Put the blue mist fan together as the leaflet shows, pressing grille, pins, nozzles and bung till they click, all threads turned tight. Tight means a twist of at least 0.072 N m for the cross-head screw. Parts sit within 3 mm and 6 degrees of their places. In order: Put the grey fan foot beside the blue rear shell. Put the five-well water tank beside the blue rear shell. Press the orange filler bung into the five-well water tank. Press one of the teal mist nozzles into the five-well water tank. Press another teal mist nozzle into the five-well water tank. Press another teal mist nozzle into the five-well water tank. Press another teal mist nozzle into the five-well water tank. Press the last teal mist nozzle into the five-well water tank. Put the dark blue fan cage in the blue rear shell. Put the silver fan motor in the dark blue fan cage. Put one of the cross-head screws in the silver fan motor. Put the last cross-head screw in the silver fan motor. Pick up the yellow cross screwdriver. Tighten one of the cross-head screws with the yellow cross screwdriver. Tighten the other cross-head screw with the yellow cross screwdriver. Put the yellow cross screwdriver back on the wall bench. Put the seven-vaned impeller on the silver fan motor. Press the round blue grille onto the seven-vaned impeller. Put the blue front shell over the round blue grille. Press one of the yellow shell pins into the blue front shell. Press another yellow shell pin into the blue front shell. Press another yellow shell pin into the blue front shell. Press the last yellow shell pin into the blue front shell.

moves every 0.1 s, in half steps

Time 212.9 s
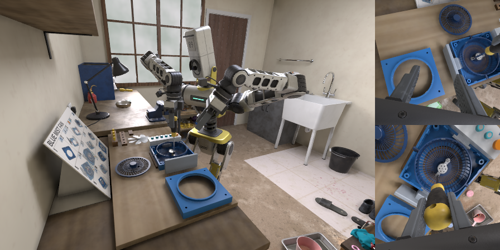C522 R488580446500600500531500595032e452510507 L513563405446584506510500599056e609527428

R500464500500508500500 L475500531500512500500
R501446501500516500500 L458504554500518500500
R500436503500520497500 L443506570500524500500
R493450505495520490500 L436504582500528500500
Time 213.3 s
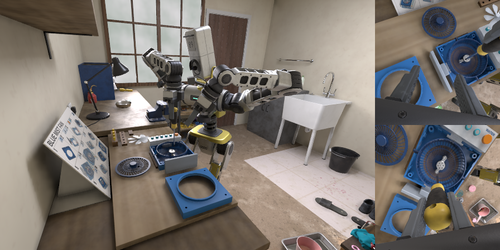C522 R488568447502600500542500591032e453506510 L503563417448584514525500597056e603524427

R483474507488516481500 L433504585500530500500
R465500512476514460500 L432504586500530500500
R449518519465514443500 L434504586500530500500e430476497
R440526522461514436500 L436504582500530500500e429478499
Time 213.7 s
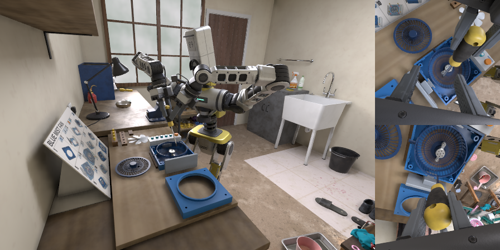C522 R480569450533592478553501585032e435511524 L488564436453585525547500588056e588519425

R443524522462512440500 L442504574500528500500e431486500
R454516516470510452500 L458502556501520501500
R468510512481506467500 L472502537501512501500
R485504505491504484500 L487500518
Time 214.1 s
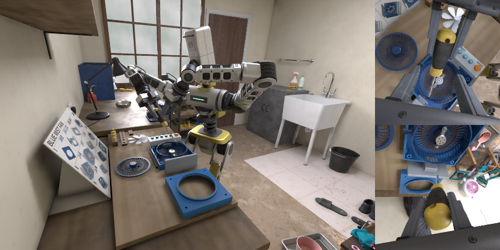C522 R471572453557571460558500581032e417530543 L479565447456584531558500581056e576517425

L496500504500502500500
hold
L501500499
hold
hold
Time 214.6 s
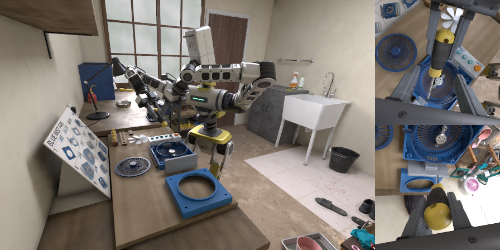C522 R471572453557571459559500581032e416531544 L479565447457584531558500581056e575517425

L492518506500500500493
L484534512
L477544517
L477546517
